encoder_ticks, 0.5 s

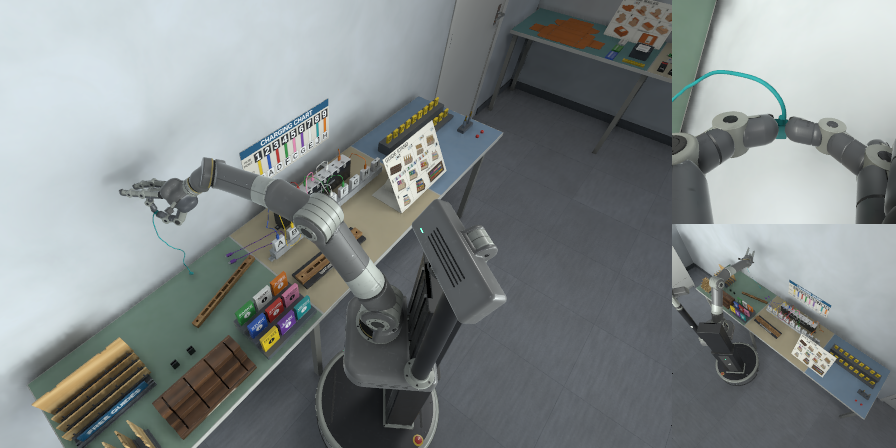R joints 10 24 -21 81 46 47 -61, 806 -223 506, 81 8 -59, 59 -23 78, 5, tips 0 -17 159, 30 108 170, 0 11 161, -30 94 176. Torso joints 797. Base. Camera 154 574 1442, 5 -64 -76, -100 -7 0
2166,2320,1815,2971,2568,2578,1354,5,0,-17,159,30,108,170,0,11,161,-30,94,176,797,0,0,2048

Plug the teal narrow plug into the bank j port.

2203,2257,1792,2866,2515,2807,1567,0,0,-6,152,30,108,170,0,-5,151,-30,94,176,797,0,0,2048
